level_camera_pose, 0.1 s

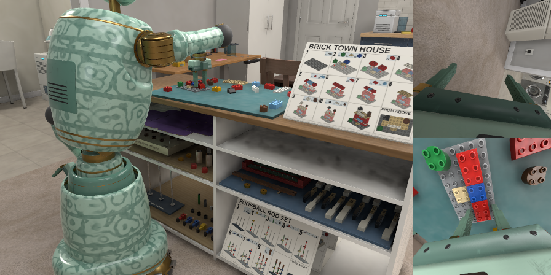R -35 327 1609, 1 100 0, 77 0 64, 43. L -731 786 1410, -77 64 4, -58 -72 39, 110. Base. Camera 1148, 0 36 93, 100 1 0
R491582652501600500577500564043 L317697603423564504442428539110 B500500500

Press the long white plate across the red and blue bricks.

R492577651501600500579500562043
